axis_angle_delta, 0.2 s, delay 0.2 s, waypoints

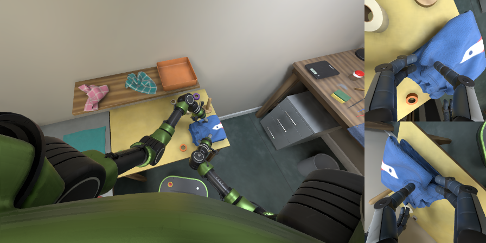R 406 -109 98, 46 -16 -87, -78 39 -49, 40, tips 0 -29 146, 12 28 147, -12 28 147. L 554 -56 104, 10 -17 -98, -33 -93 12, 33, tips 0 26 146, 12 -24 146, -12 -25 146. Base. Camera 96 7 956, 45 6 -89, 13 -99 0

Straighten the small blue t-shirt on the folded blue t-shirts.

right position: 0.2 -0.5 -0.9; rotation: 0.12 0.22 0.97 3.7; gripper: 4.0; thumb: 0.0 0.0 0.0; index: 0.0 0.0 0.0; middle: 0.0 0.0 0.0
left position: 0.1 -0.6 -0.9; rotation: 0.53 -0.43 -0.73 5.4; gripper: 3.3; thumb: 0.0 -0.1 -0.1; index: 0.0 0.0 0.0; middle: 0.0 0.1 0.0
base: 0.0 0.0 0.0
